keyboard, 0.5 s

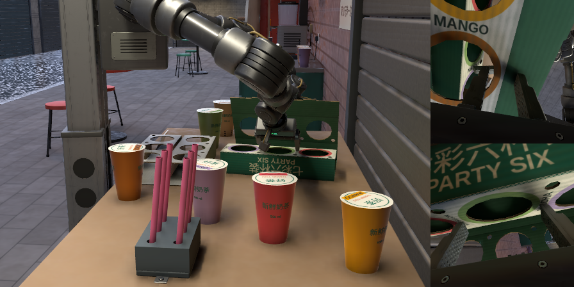R 191 385 1532, 19 69 70, -97 0 26, 98. L 219 310 1635, -25 27 -93, -7 -96 -26, 35. Base. Camera 469, 0 24 97, 100 0 0

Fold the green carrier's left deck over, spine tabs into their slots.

L> a11 f17 s42 k10 j2
